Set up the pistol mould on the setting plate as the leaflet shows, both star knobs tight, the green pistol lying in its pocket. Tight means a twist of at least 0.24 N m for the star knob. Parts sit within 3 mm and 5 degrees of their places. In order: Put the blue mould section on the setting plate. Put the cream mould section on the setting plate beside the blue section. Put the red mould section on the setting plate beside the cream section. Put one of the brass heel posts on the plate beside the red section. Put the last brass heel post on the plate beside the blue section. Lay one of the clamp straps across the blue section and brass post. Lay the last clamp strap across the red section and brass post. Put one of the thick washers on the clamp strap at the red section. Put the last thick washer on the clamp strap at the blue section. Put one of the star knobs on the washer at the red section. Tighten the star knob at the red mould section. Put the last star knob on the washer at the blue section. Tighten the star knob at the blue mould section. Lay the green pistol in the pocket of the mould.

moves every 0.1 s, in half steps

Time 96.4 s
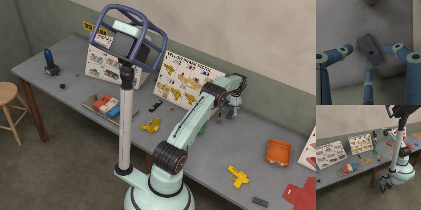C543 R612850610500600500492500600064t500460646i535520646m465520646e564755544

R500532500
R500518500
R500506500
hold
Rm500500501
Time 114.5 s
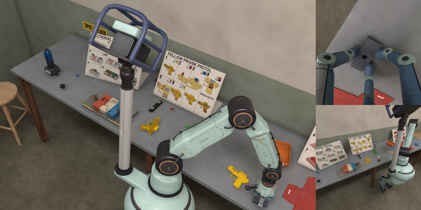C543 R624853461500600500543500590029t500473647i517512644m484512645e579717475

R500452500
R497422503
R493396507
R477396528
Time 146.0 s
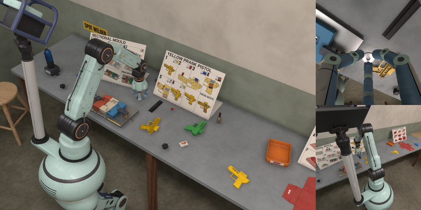C543 R469827617500600500587500451018t500482646i515508646m486508646e430707565

R380514461499480501500
R390520465500482503500i492495496m509497496
R426530477500488503500
R466536490499494501500
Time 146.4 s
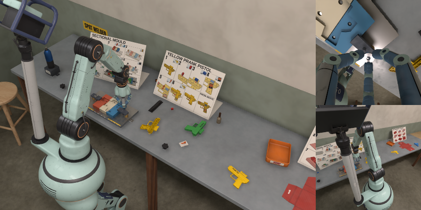C543 R447832610500600500593500462018t500482646i515508646m487509646e422702561

R489526495
R499510499
Rm508495496
hold
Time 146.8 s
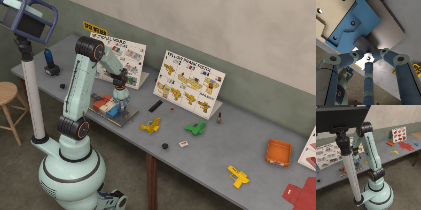C543 R446835609500600500593500463018t500482646i515508646m487509646e422703563

R500502500
R501510499501500501500
R503518497503500500500
R501514499
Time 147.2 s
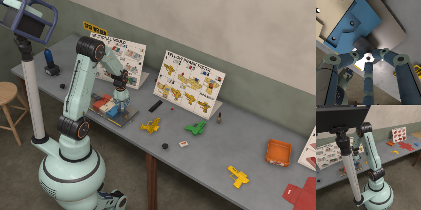C543 R446837609499600501593501463018t500482646i515508646m486508646e423704564

hold
hold
R500500500
hold
R500502500i491497496m507495496
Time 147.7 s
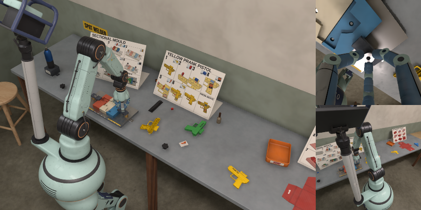C543 R446838609500600501593501463018t500482646i515508646m486508646e423704565

R501504501
R501508501501500501500
R500510500
R500510500
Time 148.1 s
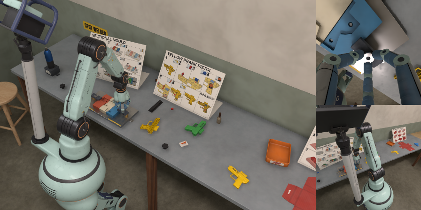C543 R446840609499600501593501463018t500482646i514509646m486507646e424705566

R500508500t500504499i495497498m506498498
R500504500m506499498
Rt500505498i494496497m507499498
Ri493495496
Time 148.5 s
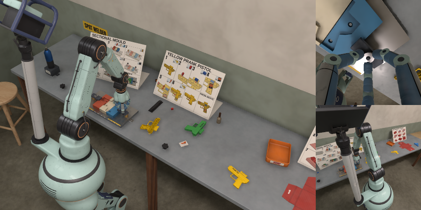C543 R446840609499600501593501463018t500482646i515509647m486507646e424705566

Rt500506497i492495496m508498497
R500500500
hold
hold
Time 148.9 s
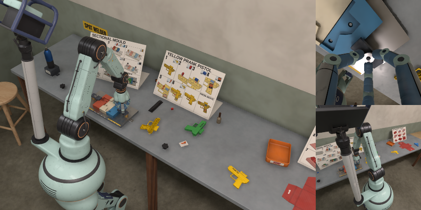C543 R446840609499600501593501463017t500482646i515508646m486508646e424705566

hold
Rt500503499i495497498m505498499
Rt500501500i499499500m501500500
Rt500498500i501501500m498501500
Rt500496500i503502500m496502500
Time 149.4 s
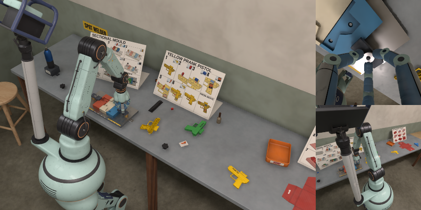C543 R446840609499600501593501463020t500481646i516509647m486508646e424705566

Rt500494500i505503500m493504500
Ri505503499m493504500
Rt500498500m493504500
Ri501501500m494503501
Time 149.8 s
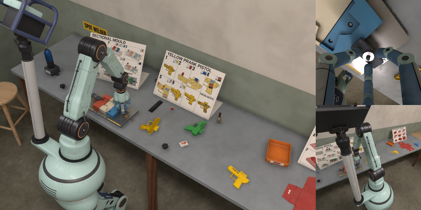C543 R446840609499600501593501463032t500476646i521511646m480512646e424705566

hold
hold
R500472500
R495444506500496500500m498501501
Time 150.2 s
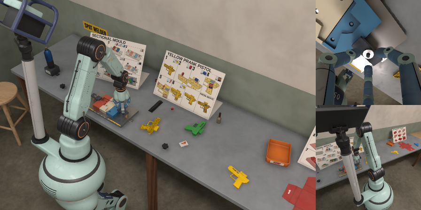C543 R446836610499600502593501463035t500476646i521512647m476514647e423704564

R464436524500474500500m502499500
R429446546500450500500t500493500i506504500m497502500
R404468564499434499500t500489500i509506500m494504500
R393492570500426500500
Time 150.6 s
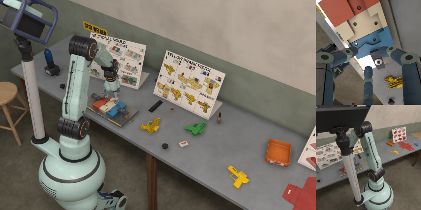C543 R429826620500600501600500502047t500468646i527516647m473516647e416700561

R390504570500422500500
R389506571500420500500
R389508571500422503500i501500500
R391508573500424503500
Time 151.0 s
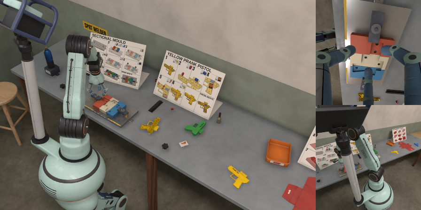C543 R405827636500600500582500558054t500465646i530518647m470517647e408704571

R392508571501424501500
R389508571501422501500
R390508570501424501500
R389508571500422503500
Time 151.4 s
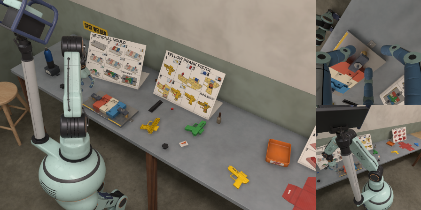C543 R381829652500600500535500594054t500465646i530517647m470517647e397712583

R392506571500424503500
R392506571501424501500
R390508570501424501500
R393508570501424501500
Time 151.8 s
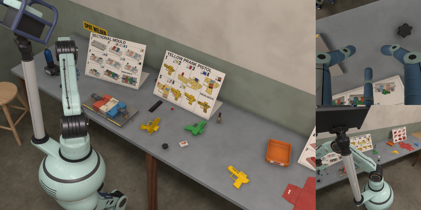C543 R357830667500600499478501597054t500465646i530517647m470518647e384726594

R393512570501424501500
R402520564501432501500
R433534545501454501500
R470540521501478501500
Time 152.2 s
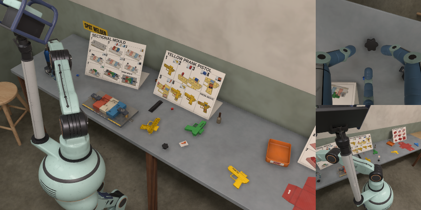C543 R339835678501600499439501579054t500465646i530517647m470518647e372745602

R492528506
hold
R501500501501500501500
hold
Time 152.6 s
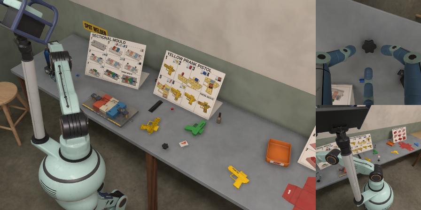C543 R338838679500600499437500578054t500465646i530517647m470518647e371748603

hold
R499518499500496500500
R496538499501492499500
R497544500
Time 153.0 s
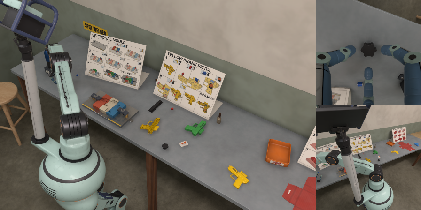C543 R338843679500600500435500576054t500465646i530517647m470518647e370750604

R500542500500496500500
R500538500
R500532500
R500518500
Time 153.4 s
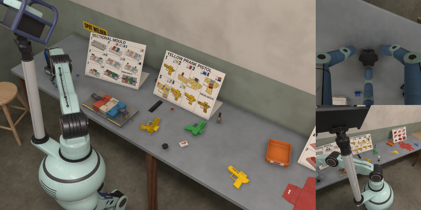C543 R338851679500600500434501575054t500465646i530517647m470518647e370754605

hold
hold
R500500500t500504500i496497500m505497500
hold
Rt500504500i495498500m505497500
